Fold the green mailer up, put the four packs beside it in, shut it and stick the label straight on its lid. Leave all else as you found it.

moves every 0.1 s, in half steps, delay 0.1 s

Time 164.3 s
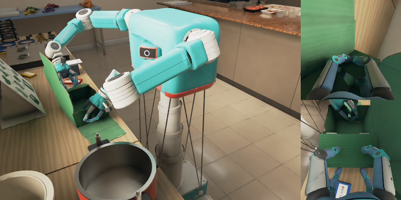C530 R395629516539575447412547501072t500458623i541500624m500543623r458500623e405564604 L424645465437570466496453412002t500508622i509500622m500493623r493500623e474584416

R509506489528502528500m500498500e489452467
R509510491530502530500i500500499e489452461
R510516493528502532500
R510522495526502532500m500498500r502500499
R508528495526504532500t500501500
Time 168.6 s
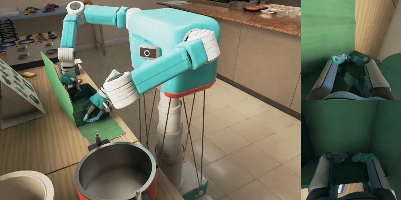C530 R393643516493599489401494513032t500477621i518500620m500523621r478500621e400552584 L424645465437570466496453412002t500508622i509500622m500493623r493500623e474584416

Rt500494501i510500502m500508502r492500501
Rt500499500m500502500r498500500
Rm500499500
R500500502i499500500
R500502502m500499500
hold
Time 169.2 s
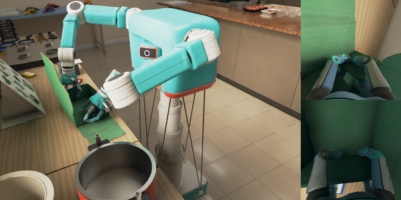C530 R393643516493599488401494513051t500468623i532500623m500533623r468500623e400552584 L424645465437570466496453412002t500508622i509500622m500493623r493500623e474584416

R500496502
R503478508500502498500
R507456512502504496500
R507440508504504496500e509460507
R506434500506502494500
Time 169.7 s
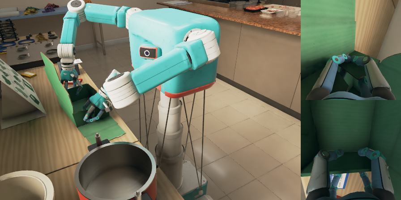C530 R394637518494599489401496515051t500468623i532500623m500532623r468500623e401550586 L424645465437570466496453412002t500508622i509500622m500493623r493500623e474584416

R511442487510500493500
R514460479510500495500
R514486479508500497500
R511508483506500498500
R505520492
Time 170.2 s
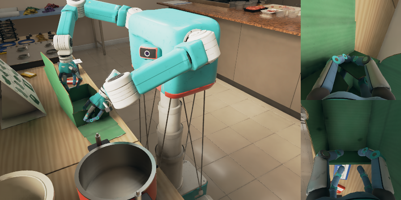C530 R397627514498600497401499515051t500468623i532500623m500532623r468500623e402543582 L424645465437570466496453412002t500508622i509500622m500493623r493500623e474584416

R502522498
R500522500
R498528502
R498528502r500500502
Rr501500503
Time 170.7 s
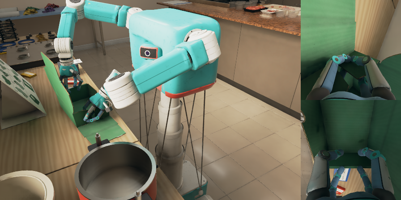C530 R398630513498600498401498515051t500468623i532500623m500532622r468500621e401545579 L425645465437570466496453412002t500508622i509500622m500493623r493500623e474584416

Rr501500504
Rm500499502
R498522502t500495500i506500500m500505502r495500504
R500504498496496496500t500486500i514500500m500516502r484500504
R502484496496488498500t500483501i517500500m500523501r477500503
R505480492498462498500t500487500m500521499r474500501
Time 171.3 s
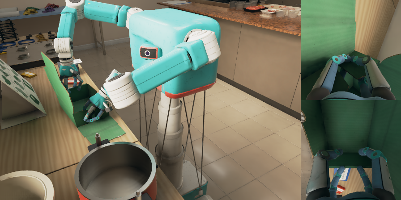C530 R398629513498600499401498514058t500463623i536500624m500535624r467500623e401545578 L424645465437570466496454412002t500508622i509500622m500493623r493500623e474584416

R507482487500436498500m500508499r486500499e500496494 L506520498489498513500
R509490485500424498500m500500499r499500498e499498486
R507492483500422500500m500496500r505500499
R509496483502422500500
R509498483504422500500r503500500
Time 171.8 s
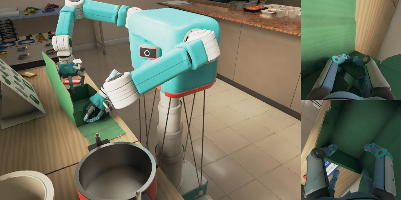C530 R400626508501600499412500453086t500451623i549500623m500550623r448500623e401544575 L424645465437570466496454411002t500508622i509500622m500493623r493500623e474584416

R507500485502424500500
R507508487502424500500e499506482
R505532490502422500500
R503556490500426500500
R502570494500448500500
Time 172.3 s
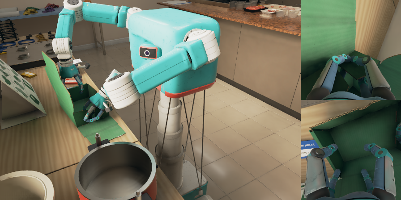C530 R401629505501600501459502409085t500451623i549500623m500549623r450500623e400547571 L425645465437570466496454411002t500508622i509500622m500493623r493500623e474584416

R502572498500472500500
R500564500
R500556502
R500544502
R500530500e501512488
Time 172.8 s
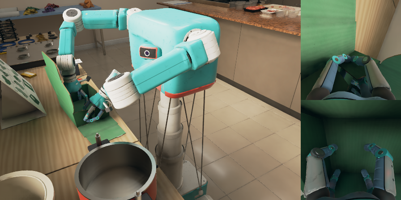C530 R402647504501600502485502401085t500451623i549500623m500549623r450500624e399559567 L425645465437570466496454411002t500508622i509500622m500493623r493500623e474584416

R500524502m500501500r501500500e499508492
R500524502502500500500 Le494516521
R500522504m500503500
Rm500503501
Rm500504501r502500501
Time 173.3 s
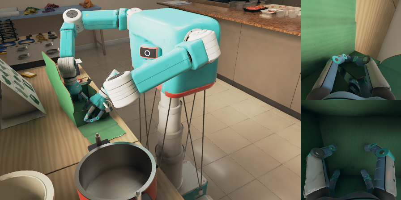C530 R402649504500600500485500401083t500450623i550500622m500547622r450500622e399559566 L425645465437570466496454411002t500508622i509500622m500493623r493500623e473583416

hold
Rm500505501 L502522500t500492494i485500491m500516490r517500489
L502518498488496507500t500496498i494500497m500507496r507500496
Rt500501500i499500502 L502512498488492503500t500501500i501500500m500499500r499500500
Rm500506501r503500501 L500504498492492501500t500502500i502500500m500498500r498500500
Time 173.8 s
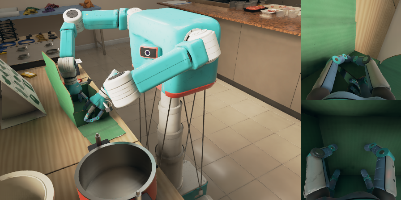C530 R402649504500600500485500401083t500450623i550500622m500547623r450500623e399559566 L425645465438571466496454412002t500508622i509500622m500492623r493500623e473583416

L498498498500496496500t500503500i503500500m500497500r497500500
Rm500507501r503500502 L498492498505500492500t500504500i504500500m500496500r496500500
L496484500511500485500t500511500i512500500m500488499r487500499
Rm500508501r503500502 L494468500516500477500t500515500i518500500m500483500r481500499
L496448496522500470500t500512501i514500501m500486501r485500500
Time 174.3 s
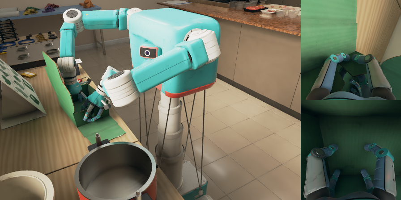C530 R402649504500600500485500401084t500451623i550500623m500549623r450500623e399559566 L425643465448580469492460409018t500517622i516500622m500485622r485500623e474580414

Rr503500501 L504438500530492472500i508500501m500491501
Ri498500502m500506500 L510436503532482476500r497500501
L517436507533474480500t500501500
Ri497500502 L523438506533468483500
L524458500529456488500
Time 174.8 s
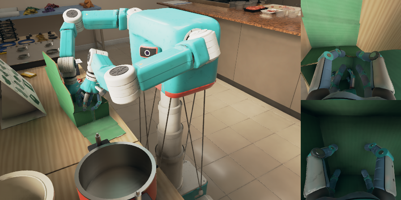C530 R401649504500600500485500401086t500451623i550500623m500551624r451500623e399559566 L427628466470594487498486401039t500526623i527500623m500474623r473500624e476575409

Ri497500501m500502500 L521480490523442492500
Rm500501500 L521492486522436494500
Ri496500501m500500499 L521494486520436495500
Rt500499500m500499499 L521494484520434495500
L519494485520434495500
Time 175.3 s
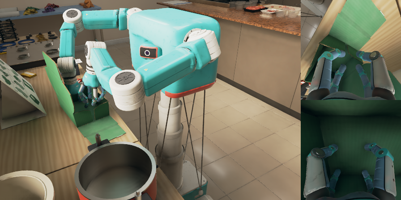C530 R401649504500600500485500401088t500451623i550500623m500553623r451500623e399559566 L434622465480598497548507413039t500526623i527500623m500474623r473500624e479579404

Rm500497500 L519496487520434495500
Ri496500501 L517498485520434495500e519518485
L513498483520434495500
Rm500498500 L511498483520434495500
Ri495500501 L511500483518434495500e520502478
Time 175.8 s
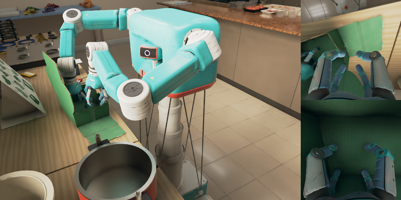C530 R402649504500600501485501401087t500451623i550500623m500551623r450500623e399559566 L440621461485599503591516461039t500526623i527500623m500474623r473500624e485585400

L509502483516434493500e518494479
Rm500498500 L507504481514434493500e519506485
L504506480513434491500
Rm500498501 L502508478513434491500
Ri495500502m500498501 L500510478511432491500
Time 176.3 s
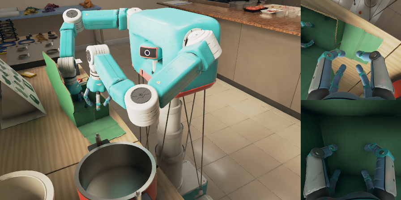C530 R402649504500600501485501401086t500451623i550500623m500550623r450500623e399559566 L443622455487599508595510530039t500526623i527500623m500474623r473500624e491588395

L496512476511432489500
L494514476513434491500
Rr504500500 L494514476511434491500
Ri494500501m500498500 L496514476511432491500
L498516478511432491500
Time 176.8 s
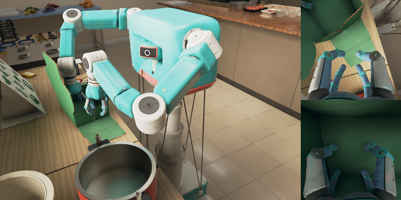C530 R402649504500600500485500401086t500450623i550500623m500550623r450500623e399559566 L443625450489599510563499578039t500526623i527500623m500474623r473500624e495593394

Rm500497500 L502518476511436491500
Rr504500501 L509530463509460491500
L518546448503492492500
L528556444500512494500
L532560449500520496500
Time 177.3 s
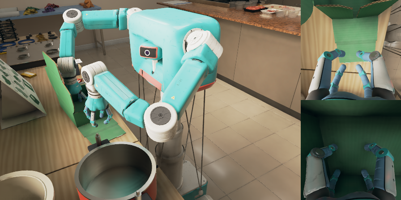C530 R402649504501600500485500401086t500450623i550500623m500550623r450500623e399559566 L445633441492599514525489596039t500526623i527500623m500474623r473500624e504599391

Rr505500501 L525554464500516498500
Rm500497501 L513544481500510498500
Ri493500502 L504538494
Rr505500502 L498534498
L492522505
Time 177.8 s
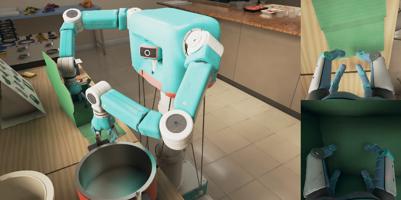C530 R402649504501600500485500401086t500450623i550500623m500550623r450500623e399559566 L451647433496599515536488593039t500526623i527500623m500474623r473500624e514603388

Rm500496500 L489508513
L487504517
Rm500497500 L487504515
Ri493500501r506500501 L491504511
hold
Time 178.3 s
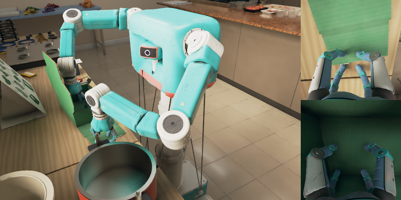C530 R402649504500600500485500401083t500450623i549500623m500547623r450500624e399559566 L450649435497599514535488593039t500526623i527500623m500474623r473500623e512605390

Rm500500501 Lm500499501
Rm500501500 Lm500500501
Rr507500500 L490504507504502502500
L490502505514502505500
Rm500502500 L490500503529502510500
Ri494500501 L492498501535502517500e549514486
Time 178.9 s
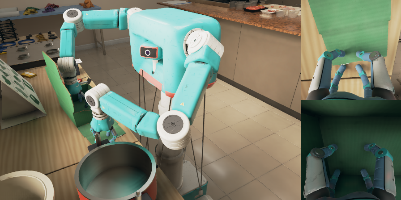C530 R402649504500600500484500401083t500450623i549500623m500547623r450500623e399559566 L450649435496599516535486593040t500526623i527500623m500473623r473500623e512605389

L494498502534502524500
Rm500503500 L494498506520502529500
L497496508503502534500
Rm500503500 L495496510491498535500m500503500r499500500
Ri495500501m500503500r506500501 L495496512486490531500
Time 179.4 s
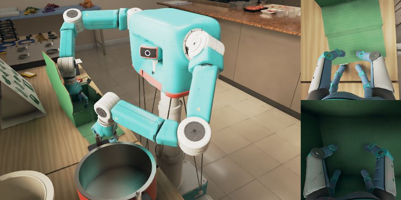C530 R402649504501600500484500401084t500450623i548500623m500548623r451500623e399559566 L450648435476591534540477589043t500526623i527500623m500470624r474500623e527608386

L493494513488482525500m500506499
Rm500504500 L491494513492474521500m500507499r498500501
Ri496500501 L489496513495468512500m500508498
L487496511498464506500m500508498
L485498509502462502500m500509498
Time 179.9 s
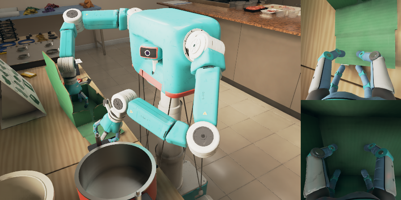C530 R402649504500600500484500401085t500450623i548500623m500549623r451500623e399559566 L449647436453587516523495597043t500526623i527500623m500470624r474500623e533614389

L487498509502462500500m500509498
Rm500502501 L489494509498460502500
Ri497500501 L489486511494460506500m500508498
L491464517487484513500r502500499e473504514
L492442525481518517500m500506498r504500499e473480488
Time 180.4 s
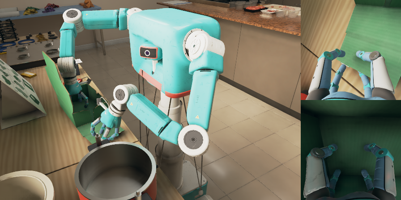C530 R402649504500600500484500401086t500450623i548500623m500550623r451500623e399559566 L446646436448585494487499599039t500526623i527500623m500474623r470500624e528622398

L489428535479544518500e470464474
L481420546483558515500e466454470
Ri497500502 L470422556492568507500r501500500
L463432565502572496500
Ri498500502 L460456559503560486500
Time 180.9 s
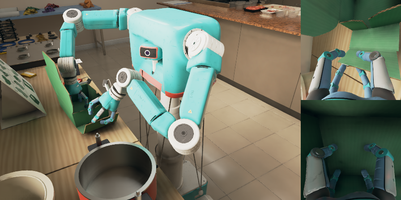C530 R402649504500600500484500401086t500450623i549500623m500550623r451500623e399559566 L442628446437577506526513596039t500526623i527500623m500474623r473500623e518612391

Rr505500501 L464484551500544476500m500498500
L469508540496530472500m500495501
L474524534492520473500m500494501
L478530528488512473500m500494502
L482528523486508475500m500494502r504500499
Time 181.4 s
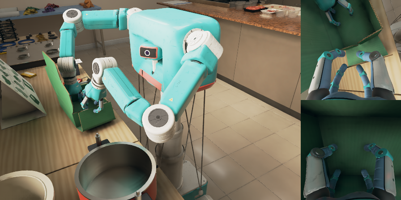C530 R402649504500600500484500401086t500450623i549500623m500550623r451500623e399559566 L434625459461589526562504578036t500526623i527500623m500477622r471500624e500601395

L487518513491504485500r505500499
Ri499500501m500501500 Lm500495501r505500498
Lr506500498
L498500500500500500500m500496501r506500498
Rr504500501 L498500498t500503500i502500500m500494501r503500499
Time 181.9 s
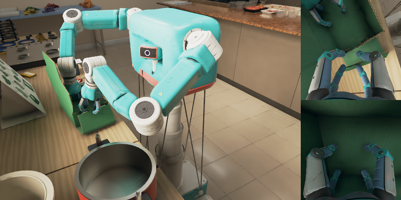C530 R402649504500600500484500401086t500450623i549500623m500550623r451500623e399559566 L432629462473594521566502576040t500526623i527500623m500473623r472500623e492599400

L503490486505496512500t500512500i511500500m500485500r493500499
Ri499500502 L514476469510490525500t500515500i514500500m500479499r486500499
L525468456513484533500m500485499r483500499
Rr503500501 L532464451515478533500m500495500r485500500
L535476459521474508500m500502500r490500500
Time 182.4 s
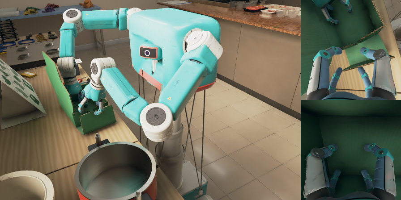C530 R401649504500600500484500401086t500450623i549500623m500550623r452500623e399559566 L435625456457587523559508580070t500540623i538500623m500456623r462500622e502602393

Rm500499500 L536494469530472478500i502500500r496500500e541504481
L536506473535470459500m500503500r502500501
L538508473535472457500r505500501
R502524506i499500501r502500501 L541510463530478470500
L544514451525486482500
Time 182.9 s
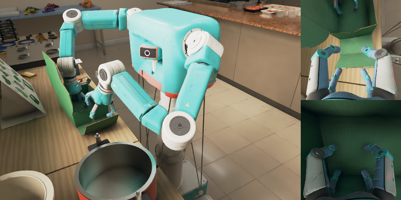C530 R401649504501600500484500401086t500450623i549500623m500550623r452500623e399559566 L445623448464587535534477591070t500542623i541500623m500458623r455500623e515604387

L546522442522494494500
L542532439519498507500
Rr501500501 L528548452515500511500
L514562475513500509500
L501566492511500507500
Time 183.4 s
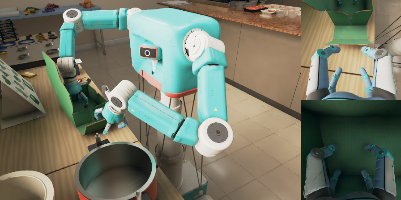C530 R401649504500600500484500401086t500450623i549500623m500550623r452500623e399559566 L457631434464579549527458587070t500542623i542500623m500458623r458500623e540609384

L496560500509500507500
Rm500498500 L494538502506500506500
Rr500500501 L496514500
hold
hold
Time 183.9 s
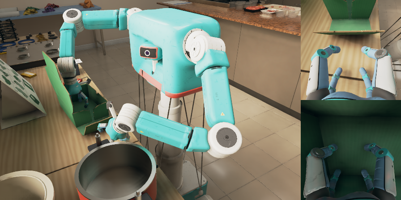C530 R401649504500600500484500401086t500450623i549500623m500550623r452500623e399559566 L457643434460573555529453583070t500542623i542500623m500458623r458500623e547615389

hold
hold
L498498502
Ri500500501r499500501
Ri500500502r499500502
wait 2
L480502524502500500500
Rm500501500r498500501 L462508549504500502500
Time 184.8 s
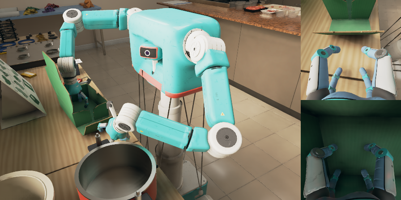C530 R402649504500600500484500401085t500450623i549500623m500548623r451500624e399559566 L457643434460573555529453583070t500542623i542500623m500458623r458500623e545616389

R500524506 L456512559506500504500
L458510557508500505500
Ri501500501 L462506551515500511500
L465502545519500513500
L469502540515500511500
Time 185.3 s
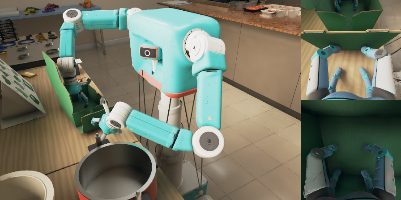C530 R401649504500600501484501401085t500450623i549500623m500549623r452500624e399559566 L447645448457567561532448579070t500541623i542500623m500458623r459500623e537622396

Rr498500500 L471500536509500507500
L476498530504498504500r498500500
Rr497500500 L484496521504498502500
L489486515504500502500
Ri502500501 L491474511502500502500t500501501
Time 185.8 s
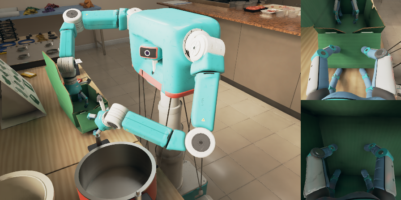C530 R401649504500600500484500401085t500450623i549500623m500549623r451500623e399559566 L441645457453558566535443575070t500541623i542500623m500458623r458500623e533627402

L491466511502500504500
Rr497500501 L489466511
L483466513498500498500
L475466514492500495500r501500500
L471470516487500491500
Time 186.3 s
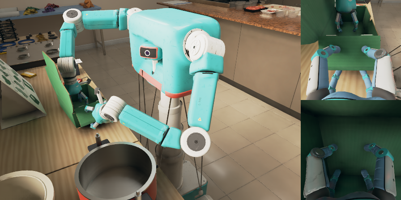C530 R402649504500600500484500401085t500450623i549500623m500549623r451500623e399559566 L438637460452557567536443574072t500543624i542500623m500457623r457500623e528626402

Ri502500502m500500501 L469474518487500489500
L467478520485500489500t500499499m500502500
L468482522485500491500
L470488522489500491500r502500500
Ri503500501r496500501 L475492520491500493500
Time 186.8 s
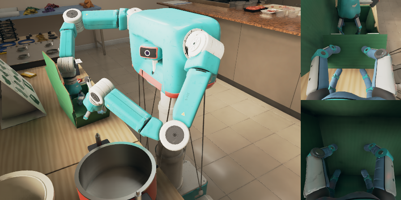C530 R401649504501600500484500401085t500450623i549500623m500549623r451500623e399559566 L431631465458569559531450581071t500542623i542500623m500458623r458500623e512619402

L481496517492500495500r501500500
L487498515490500495500
L489502513481500489500
L491506513471500482500m500501499
L493510511464498481500
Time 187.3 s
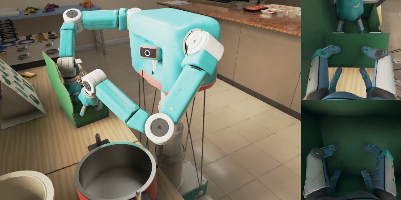C530 R402649504500600500484500401085t500450623i549500623m500549623r451500623e399559566 L426630470465581548527460588070t500542623i542500623m500459623r458500623e497612406

L495512510462498481500
Ri504500501 L495516510461498483500
L495520508461496485500
Rr495500501 L495528508461496487500t500500501m500499501
Rm500501500 L494530506463496489500
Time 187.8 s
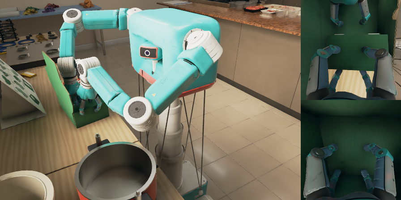C530 R401649504500600500484500401085t500450623i549500623m500549623r451500623e399559566 L426634471477596518521487597069t500542623i542500623m500459622r458500623e485604413

L496520504475498492500
hold
hold
hold
L500508498t500495500i496500500m500504500r504500500
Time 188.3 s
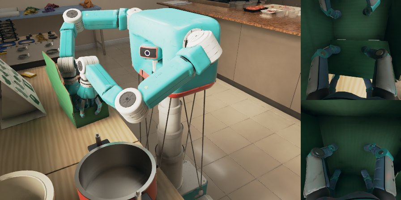C530 R402649504500600500484500401085t500450623i549500623m500549623r451500623e399559566 L425638471483598499519504598071t500542624i542500623m500458623r458500623e480600419

L500516496i495500500m500505500r505500500
Ri505500501r494500501 L500518496t500495500m500505500
L500516496498500500500t500494500i495500500m500505500r505500500
L500516494498500498500t500494500i495500500m500501500r499500500
L500514494t500499500i495500500r499500500
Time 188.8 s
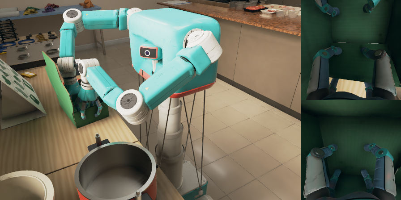C530 R401649504500600500484500401085t500450623i549500623m500549623r451500623e399559566 L426641471483598498519505598063t500538624i537500623m500462623r462500623e481602418

L502510494498500498500i495500500
L502508496i495500500
Rm500501500 L502506496498500498500i495500500
L502506496498500498500t500498500i499500500m500502500r501500500
Rr493500501 L502504496498498498500t500487497i485500495m500517496r516500496
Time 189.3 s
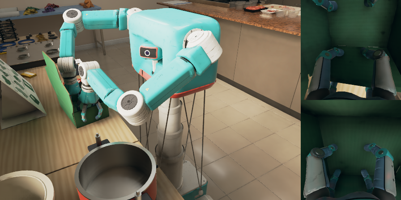C530 R401649504500600500484500401085t500450623i549500623m500549623r451500623e399559566 L426644470484599497519506598061t500537624i531500623m500462623r462500623e481603418

L500502496498498498500t500477492i471500487m500531488r531500489
Ri506500501 L500500496498500498500t500472488i463500479m500538481r538500482
L502496496498500498500m500526485r527500486
L502496496498500498500t500486493m500524486r522500488
L502494496498500498500t500486493i472500483m500522487r521500488
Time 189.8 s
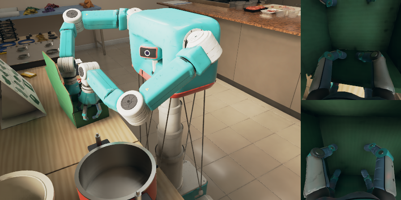C530 R401649504500600500485500401085t500450623i549500623m500549623r451500623e399559566 L427644469486599494518508598028t500521619i521500620m500479619r479500619e481602418

L502492498t500490495i476500485m500520488r519500489
Rr492500501 L502490500t500494497m500517490r516500491
L500488502i484500490m500514492r513500493
L500488502
L500490502
L500492502
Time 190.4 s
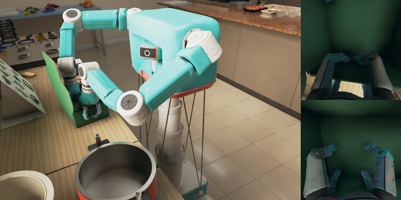C530 R401649504500600501485500401086t500450623i549500623m500549623r452500623e399559566 L428644468486599493518509598014t500513616i513500617m500486617r486500617e481602418

Rr491500500
Ri506500502
hold
Rr490500500
Lm500513492
Ri506500501m500499500 Lt500502501i491500494m500507496r506500497
Lt500511505i506500502m500493503r493500503
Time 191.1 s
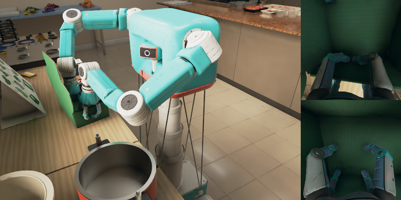C530 R401649504501600500485501401086t500450623i549500624m500550623r452500623e399559566 L428644468486599493518509598014t500514616i513500617m500486617r486500617e481602418

Lt500517507i517500505m500483506r483500506
Lt500516506i520500506m500481506r481500506
Rr490500500 Li517500504
Li508500502m500493502r493500502
Ri507500500r489500500 Li502500500m500498500
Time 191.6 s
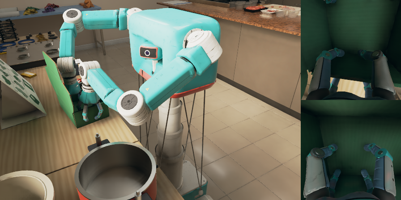C530 R402649504501600500485501401085t500450623i549500624m500549623r451500623e399559566 L428643468486599494518509598049t500531623i531500623m500469623r469500623e481602418

hold
L496502500r501500500
hold
L498502500
R500518506502500498500 L500498500
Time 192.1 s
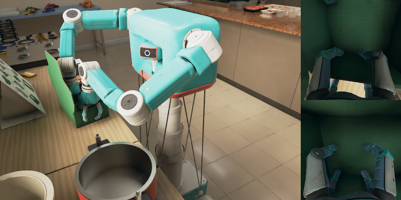C530 R402649504500600500485500401085t500450623i549500623m500549623r451500623e399559566 L428644468486599494518509598050t500532623i532500623m500468623r468500624e481602418

R503490508500500496500 L504478504502498498500
R505456510496500494500i507500501 L506454506504496496500e485468493
R505424510489500493500i499500500r498500500 L505438508504498494500e475440486
R507414514489500493500i495500500r507500500 L503432510504500494500e471428488
R508418525491500493500r509500500 L493444517503500490500e468432504
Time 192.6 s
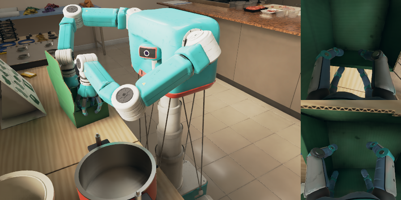C530 R402638505505600495485496401085t500451623i554500624m500549623r442500623e399554571 L428634469490599496517506598050t500532623i532500623m500468623r468500624e478596416

R509420533491500493500 L484462523501500488500e469444518
R509430537491500493500 L484486523501500492500e480474524
R508444531492500495500 L491508517500500496500e490496521
R505466518496500496500 L497520508
L498520502
